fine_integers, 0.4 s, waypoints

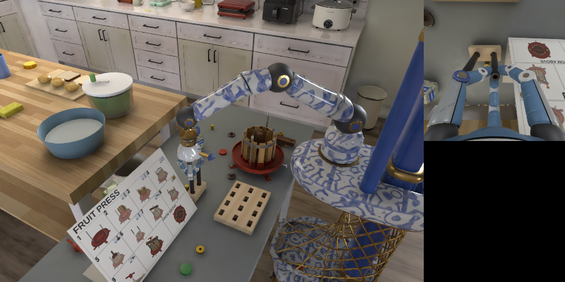R 535 361 916, 0 1 -100, 49 87 1, 10, tips 0 -13 146, 13 7 146, -10 5 146. Base. Camera 73 1051 1703, 38 -70 -61, -89 -47 -1
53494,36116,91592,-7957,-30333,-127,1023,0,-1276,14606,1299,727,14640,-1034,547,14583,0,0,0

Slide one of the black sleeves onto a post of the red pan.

52236,34173,104300,-8479,-30210,-174,0,0,-121,14012,-305,-163,13713,397,-236,13643,1,11,1
